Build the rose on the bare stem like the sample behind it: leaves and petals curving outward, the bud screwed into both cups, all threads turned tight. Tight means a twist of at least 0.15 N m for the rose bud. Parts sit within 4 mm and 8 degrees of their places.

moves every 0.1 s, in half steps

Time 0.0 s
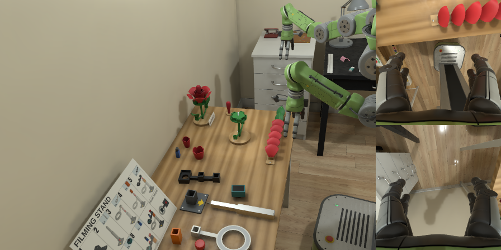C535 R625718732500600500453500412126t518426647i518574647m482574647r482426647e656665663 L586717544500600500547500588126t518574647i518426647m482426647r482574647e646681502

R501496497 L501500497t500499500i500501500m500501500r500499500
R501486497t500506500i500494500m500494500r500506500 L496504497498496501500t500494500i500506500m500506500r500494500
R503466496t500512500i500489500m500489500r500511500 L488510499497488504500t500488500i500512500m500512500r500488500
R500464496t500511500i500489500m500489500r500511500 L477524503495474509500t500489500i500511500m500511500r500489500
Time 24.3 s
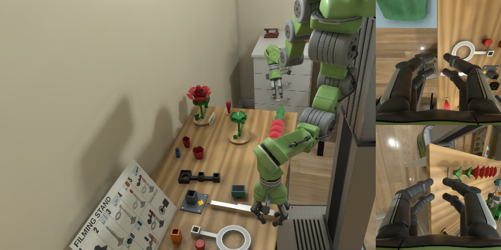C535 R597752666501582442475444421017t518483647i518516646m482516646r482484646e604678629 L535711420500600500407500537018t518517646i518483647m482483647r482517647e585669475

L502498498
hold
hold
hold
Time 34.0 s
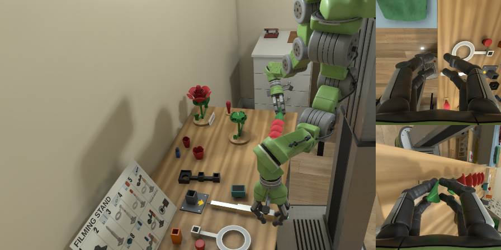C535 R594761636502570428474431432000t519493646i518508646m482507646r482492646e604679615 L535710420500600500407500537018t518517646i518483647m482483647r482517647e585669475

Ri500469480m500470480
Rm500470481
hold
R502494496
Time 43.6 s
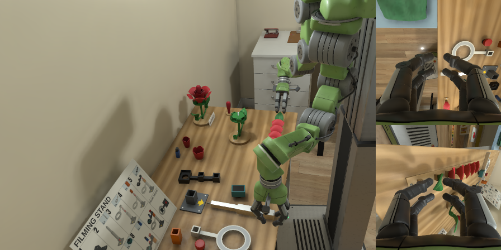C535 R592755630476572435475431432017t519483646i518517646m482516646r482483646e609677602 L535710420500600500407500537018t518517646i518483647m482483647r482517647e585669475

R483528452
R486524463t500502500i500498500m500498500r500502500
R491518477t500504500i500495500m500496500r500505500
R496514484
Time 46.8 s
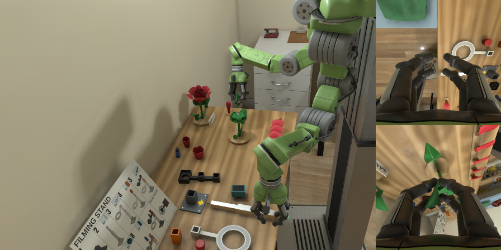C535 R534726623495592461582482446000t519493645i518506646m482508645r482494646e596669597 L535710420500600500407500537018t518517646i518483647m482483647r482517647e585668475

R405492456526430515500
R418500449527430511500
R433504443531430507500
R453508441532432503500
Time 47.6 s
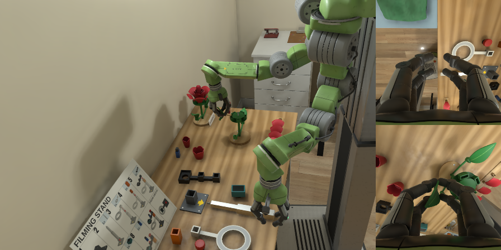C535 R512729601512599509592485537000t519493645i518506646m482508645r482494646e582666588 L535711420500600500407500537018t518517646i518483647m482483647r482517647e585668475

R522516441536438478500
R528518443535440472500
R532518442535442468500
R534518442534444464500
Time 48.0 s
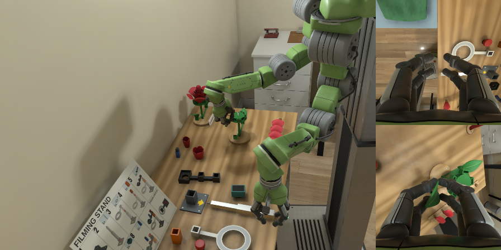C535 R518733589520589541562456565000t519493645i518506646m482508645r482494646e580665579 L535711420500600500407500537018t518517646i518483647m482483647r482517647e585668475

R532520446532450462500
R530530461524462465500
R524536477517474474500
R515532494508486485500
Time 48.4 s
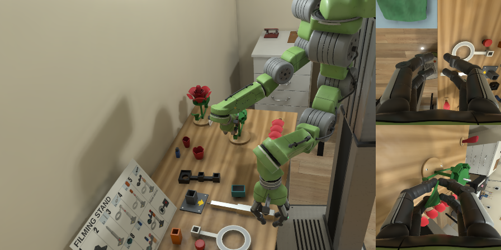C535 R524738581524573564528432567000t519493645i518506646m482508645r482494646e574664570 L535711420500600500407500537018t518517646i518483647m482483647r482517647e585668475

R509520505
R505510506
hold
hold
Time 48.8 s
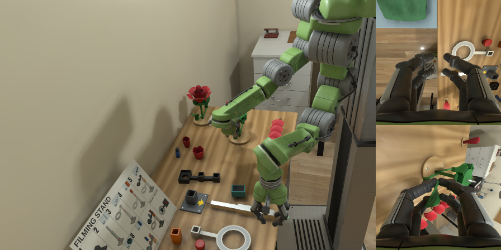C535 R525741582525572565525430567000t519493645i518506646m482508645r482494646e574665569 L535711420500600500407500537018t518517646i518483647m482483647r482517647e585668475

hold
hold
hold
hold
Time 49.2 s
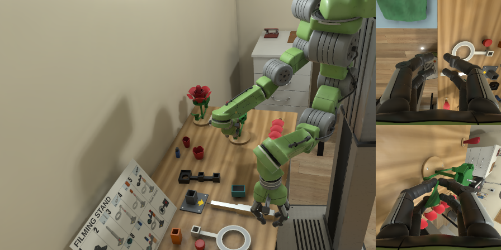C535 R524741581524572565525431567000t519493645i518506646m482508645r482494646e574665569 L535711420500600500407500537018t518517646i518483647m482483647r482517647e585668475

R500498504
hold
hold
hold
R504502504498500504500
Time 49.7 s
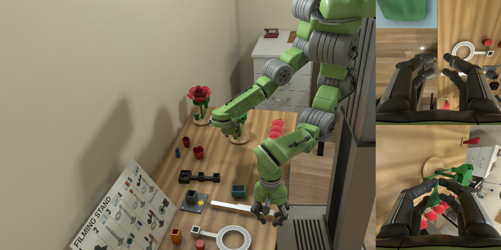C535 R524741582524572565525431567000t519493645i518506646m482508645r482494646e574665569 L535711420500600500407500537018t518517646i518483647m482483647r482517647e585668475

R507506505499502506500
R507512505499502506500
R504516504
R502518504
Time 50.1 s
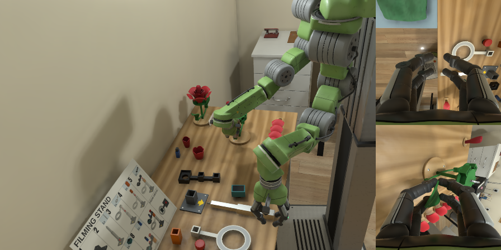C535 R525743582522573564528432568000t519493645i518506646m482508645r482494646e576666570 L535711420500600500407500537018t518517646i518483647m482483647r482517647e585668475

R502516502
R502514502
R502510504
hold
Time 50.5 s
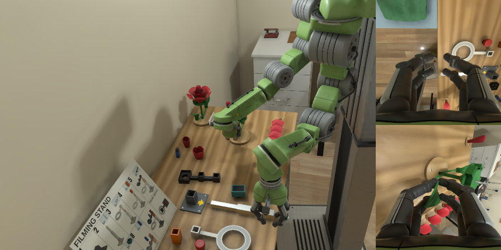C535 R525746582523573564528432568000t519493645i518506646m482508645r482494646e575668570 L535711420500600500407500537018t518517646i518483647m482483647r482517647e585668475

hold
hold
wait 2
Rt500511495i500484492m500484493r500516492
Rt501500500i500499500m500499500r500501500
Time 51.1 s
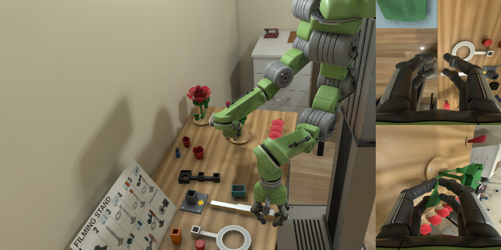C535 R525746582522574564528432568000t519492646i518506646m482508646r482493646e575668570 L535711420500600500407500537018t518517646i518483647m482483647r482517647e585668475

Rt500499500i500501500m500501500r500499500
Rt500499500i500501500m500501500r500499500
Rt499498499i500501499m500501499r500498499
Rt500498499i500502499m500502499r500498499
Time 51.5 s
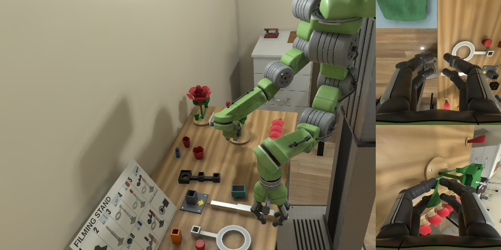C535 R525746583522573564528432568003t519490645i518509646m482510646r482491646e575668570 L535711420500600500407500537018t518517646i518483647m482483647r482517647e585668475

Rt500493500i500508500m500507500r500492500
Rr500492501
Rt500496501m500504501r500494501
hold
hold
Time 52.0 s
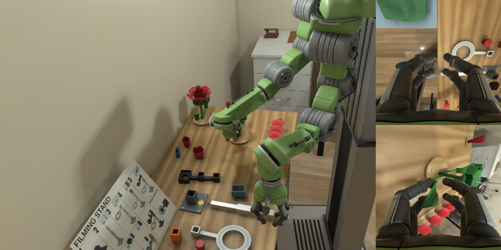C535 R525746582522574564528432568017t519483646i518517646m482517646r482483646e575668570 L535711420500600500407500537018t518517646i518483647m482483647r482517647e585668475

hold
R500494496
R497488488
R491478473
R486468459
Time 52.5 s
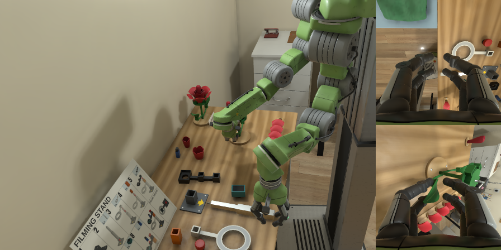C535 R524744580522573564528432568017t519483646i518517646m482517646r482483646e574666569 L535711420500600500407500537018t518517646i518483647m482483647r482517647e585668475

R478456442498504504500
R473452439497512508500
R476454479494532523500
R485460532492552535500
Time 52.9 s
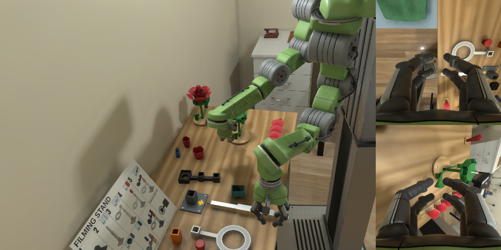C535 R518735569523576560541436565017t519483646i518517646m482517646r482483646e569661565 L535711420500600500407500537018t518517646i518483647m482483647r482517647e585668475

R493466565490562539500
R496470575490566537500
R498472577491568531500
R496472575491570529500
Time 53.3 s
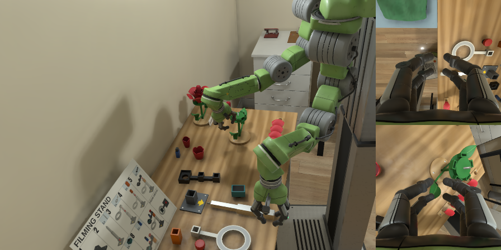C535 R517729583525587542581457539017t519483646i518517646m482517646r482483646e575663576 L535710420500600500407500537018t518517646i518483647m482483647r482517647e585668475

R496474571493570525500
R498474571494572523500
R502476572494572519500
R510480573492572517500
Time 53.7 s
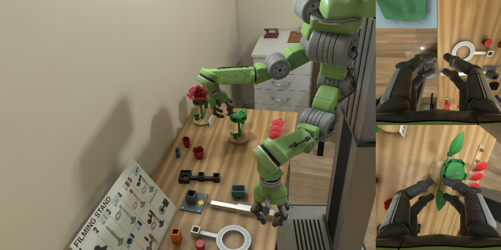C535 R516724598527593523596474493017t519483646i518517646m482517646r482483646e577664584 L535711420500600500407500537018t518517646i518483647m482483647r482517647e585668475

R518486573493572513500
R526490572493574511500
R538496570491574509500e524504534
R552504569491574509500e537504530
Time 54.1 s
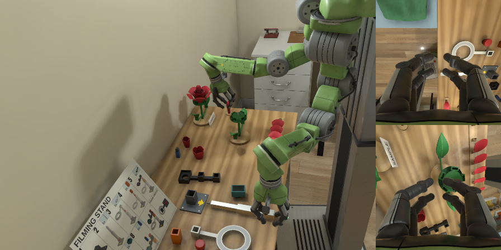C535 R521722612525597503581480445017t519483646i518517646m482517646r482483646e580666592 L535711420500600500407500537018t518517646i518483647m482483647r482517647e585668475

R571518563491570509500e556514518
R589528557491564509500e571528506
R599538544489554509500
R602542533489546511500
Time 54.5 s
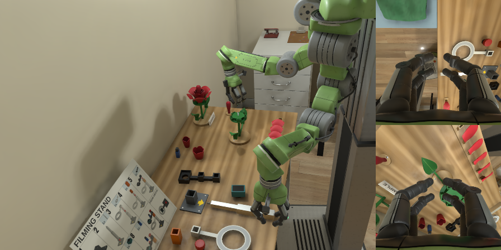C535 R538727623515598485549479415017t519483646i518517646m482517646r482483646e595671594 L535711420500600500407500537018t518517646i518483647m482483647r482517647e585669475

R605546523489546511500
R606548515485548514500
R605552505482552516500
R606552495478556516500
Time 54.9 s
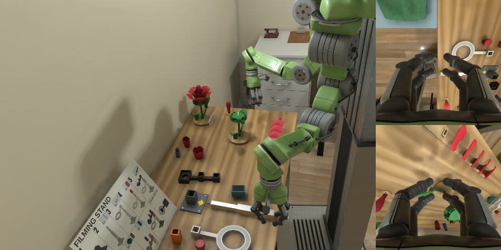C535 R559737626496596472519473406017t519483646i518517646m482517646r482483646e610677584 L535710420500600500407500537018t518517646i518483647m482483647r482517647e585669475

R605554481474560517500
R599554471470560519500
R591552468466556518500
R581546469465550516500
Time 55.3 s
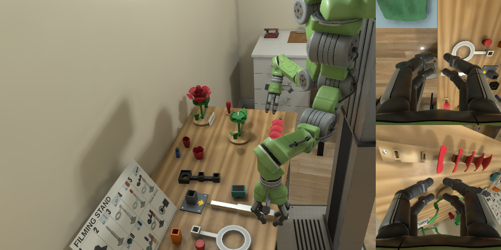C535 R579748620468585459484452414017t519483646i518517646m482517646r482483646e611679572 L535710420500600500407500537018t518517646i518483647m482483647r482517647e585669475

R558534478473536511500
R537520488483520506500
R518510496490508501500
hold
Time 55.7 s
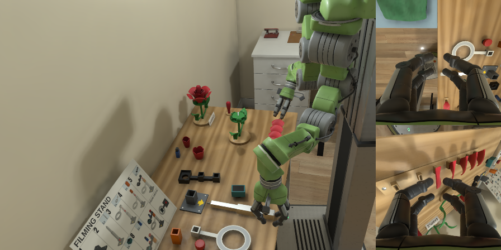C535 R587753617454576454472439426017t519483646i518517646m482517646r482483646e608680573 L535710420500600500407500537018t518517646i518483647m482483647r482517647e585669475

R502500500
hold
hold
hold
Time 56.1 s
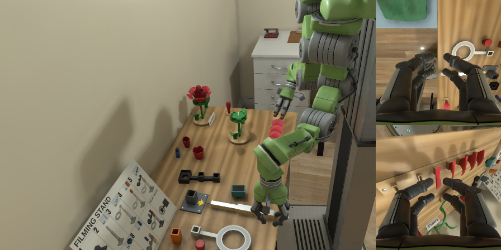C535 R587753617455576454472439426017t519483646i518517646m482517646r482483646e608680573 L535711420500600500407500537018t518517646i518483647m482483647r482517647e585669475

R500506496
R499514488
R493522477
R491528469
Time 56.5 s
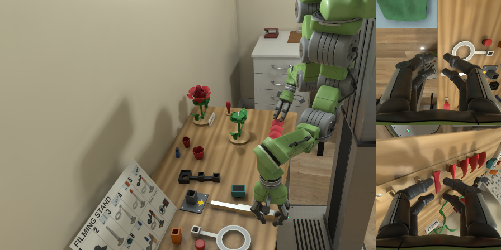C535 R586756613455576454472439426017t519483646i518517646m482517646r482483646e608680572 L535710420500600500407500537018t518517646i518483647m482483647r482517647e585669475

R491530471502500498500
R493526477t499502500i500498500m500498500r500502500
R496518482t499504500i500495500m500496500r500505500
R497512490t500504500m500496500
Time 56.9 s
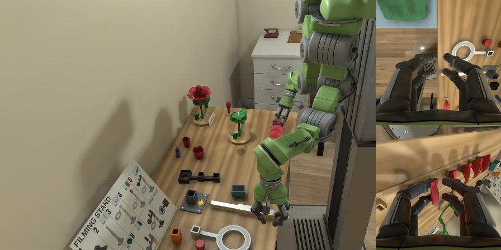C535 R585761608456577454472440425012t518486646i518514647m482514646r482486646e608681568 L535711420500600500407500537018t518517646i518483647m482483647r482517647e585669475

Rt500504500i500495500m500496500r500505500
Rt500504500i500495500m500495500r500505500
Rt500504500i500495500r500505500
Rt500504500i500495500m500495500r500505500
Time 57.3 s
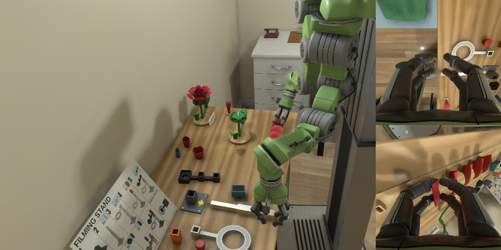C535 R584762608456577455472440425002t518491646i518509647m482510647r482491647e608681567 L535710420500600500407500537018t518517646i518483647m482483647r482517647e585669475

Rt500502500i500498500m500495500r500505500
Rt500504498i500492497m500493497r500507497
Rt500513493i500480489m500481489r500519489
Rt500520488i500469480m500470480r500530480
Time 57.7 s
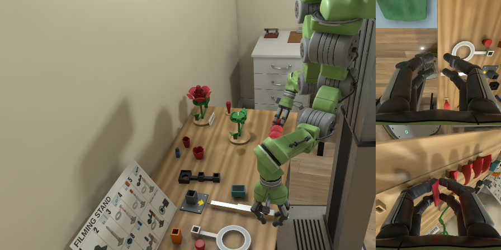C535 R584762608456577455472440425000t518492646i518507646m482508646r482493646e608681567 L535711420500600500407500537018t518517646i518483647m482483647r482517647e585669475

Rt500521487i500469479m500469480r500531479
Rt500520488i500469480m500470481
hold
R502494500
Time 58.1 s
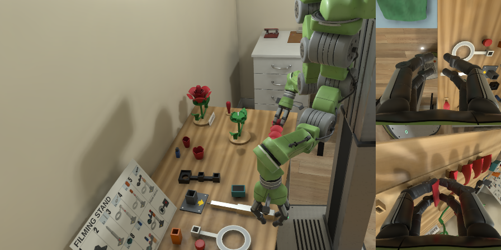C535 R584761608456577455472440425000t518493645i518507646m482507646r482493646e608681567 L535711420500600500407500537018t518517646i518483647m482483647r482517647e585669475

R502488500
R502476502
R501466506
R494454521498498498500
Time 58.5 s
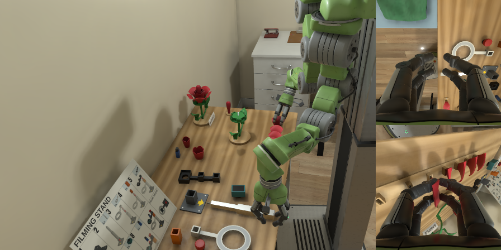C535 R584756609456577455472440425000t518493645i518507646m482507646r482493646e608680566 L535711420500600500407500537018t518517646i518483647m482483647r482517647e585669475

R486448542497494494500
R467456568495490488500
R449466584492486485500
R438472593492484485500
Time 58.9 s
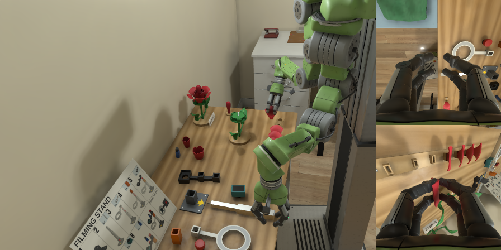C535 R577747623467579449472440425000t518493645i518507646m482507646r482493646e610680579 L535711420500600500407500537018t518517646i518483647m482483647r482517647e585669475

R434472594492484485500
R431472588492484485500
R424472583492482485500
R415474572495480488500
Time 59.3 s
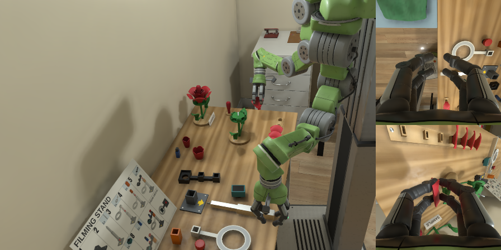C535 R562742641484578440475438426000t518493645i518507646m482507646r482493646e602677605 L535710420500600500407500537018t518517646i518483647m482483647r482517647e585669475

R408478558497480492500
R400484543500480498500
R394486528500478502500
R392486508503474506500
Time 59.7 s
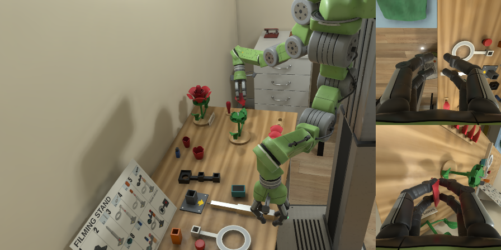C535 R540738649496577437486437424000t518493645i518507646m482507646r482493646e585670625 L535710420500600500407500537018t518517646i518483647m482483647r482517647e585669475

R396482487503472510500
R413470457502466514500
R436458432500462518500
R470450413498462520500
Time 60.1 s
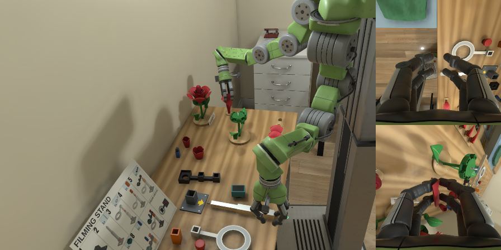C535 R523732639505578437513437423000t518493645i518507646m482507646r482494646e572665626 L535710420500600500407500537018t518517646i518483647m482483647r482517647e585669475

R498446404498464520500
R512446402496466521500e527480435
R516450408494468519500e526464445
R516474428493476513500e522476459
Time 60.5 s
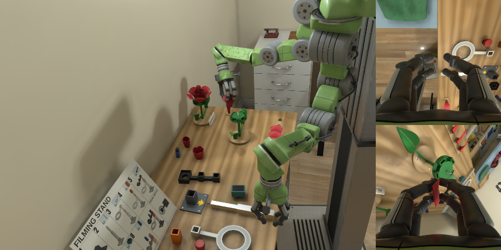C535 R525721620509578438539440430000t518493645i518507646m482507646r482494646e578661612 L535711420500600500407500537018t518517646i518483647m482483647r482517647e585668475

R515504450495484507500
R511518473496492502500
R507518489
R504510498
